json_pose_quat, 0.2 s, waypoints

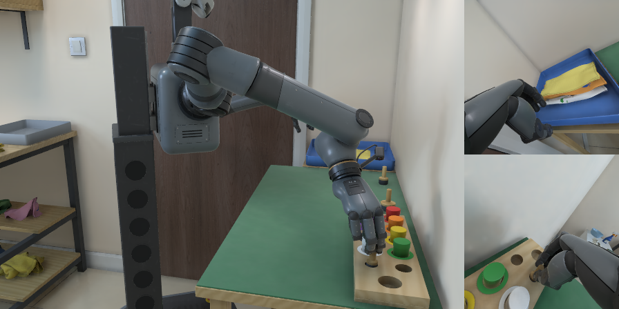R 310 -634 828, 16 -11 -98, -25 -97 7, 5, tips 17 36 124, 25 59 125, 6 55 125, -13 42 59. L 571 244 876, 17 -1 -99, -99 4 -17, 37, tips 17 -20 124, 26 -73 125, 6 -73 125, -15 -73 121. Base. Camera -157 -1297 1220, 26 93 -26, 96 -27 -1
{"right": {"position": [0.310, -0.634, 0.828], "rotation": [0.047, 0.987, -0.123, 0.089], "gripper": 0.005, "thumb": [0.017, 0.036, 0.124], "index": [0.025, 0.059, 0.125], "middle": [0.006, 0.055, 0.125], "ring": [-0.013, 0.042, 0.059]}, "left": {"position": [0.571, 0.244, 0.876], "rotation": [0.058, -0.689, 0.720, -0.059], "gripper": 0.037, "thumb": [0.017, -0.020, 0.124], "index": [0.026, -0.073, 0.125], "middle": [0.006, -0.073, 0.125], "ring": [-0.015, -0.073, 0.121]}, "base": [0.000, 0.000, 0.000]}

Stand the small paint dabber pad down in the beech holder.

{"right": {"position": [0.310, -0.634, 0.825], "gripper": 0.000, "thumb": [0.018, 0.041, 0.122], "index": [0.025, 0.054, 0.123], "middle": [0.006, 0.054, 0.124], "ring": [-0.014, 0.042, 0.059]}, "left": {"position": [0.570, 0.244, 0.876], "middle": [0.006, -0.074, 0.125]}}
